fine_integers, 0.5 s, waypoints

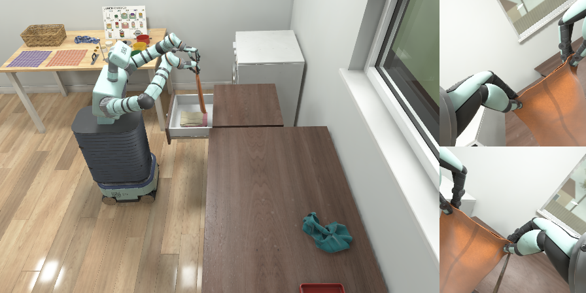R 654 -64 1152, 33 26 -91, 94 0 34, 0, tips 14 34 105, 20 44 106, 3 41 105. L 654 70 1151, 33 -26 -91, -94 0 -34, 0, tips 11 -30 105, 14 -41 105, 4 -41 106. Base. Camera 754 -1781 2169, 1 72 -70, 100 -4 -3
65400,-6368,115235,20746,21763,6562,0,1378,3391,10539,1976,4391,10605,335,4147,10550,65424,6991,115099,-20769,21760,-6565,0,1124,-2960,10539,1433,-4132,10488,382,-4139,10590,0,0,0

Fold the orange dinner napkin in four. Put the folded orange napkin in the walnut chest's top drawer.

65433,-6477,115213,20759,21766,6586,0,1388,5114,9861,1683,3182,10099,384,3613,10278,65457,6898,115086,-20761,21756,-6541,54,1377,-4732,9937,1617,-3113,10067,394,-3644,10270,-275,7102,1
